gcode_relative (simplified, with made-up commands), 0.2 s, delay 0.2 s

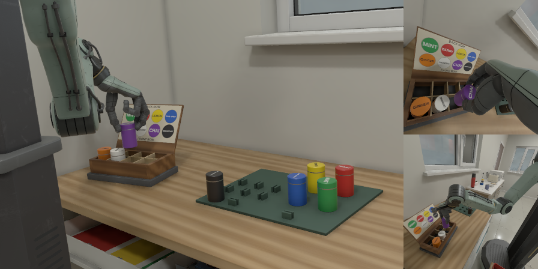R 655 280 974, 0 0 -100, 76 -65 0, 37, tips 19 26 149, 31 82 150, 9 81 150, -14 51 67. Base. Camera -542 -577 1274, 87 44 -23, 43 -90 -8

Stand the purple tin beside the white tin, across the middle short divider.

G91 G1 X0.0 Y0.0 Z0.0 A0.0 B0.0 C0.0 S21.9
